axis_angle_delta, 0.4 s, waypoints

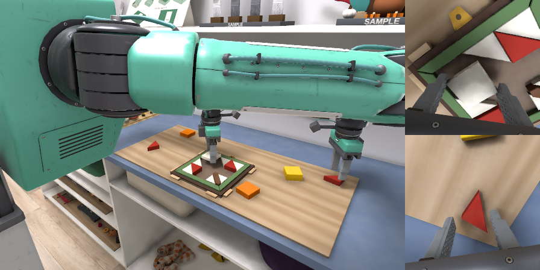R 645 -490 54, 0 0 -100, 84 54 0, 50. L 508 -98 50, 0 1 -100, -72 -70 0, 71. Base. Camera -138 -569 484, 72 57 -41, 61 -79 -2

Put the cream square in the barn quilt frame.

right position: 0.1 -0.4 -0.1; rotation: -0.01 -0.01 1.00 2.0
left position: 0.0 0.0 0.0; gripper: 6.2
base: 0.0 0.0 0.0
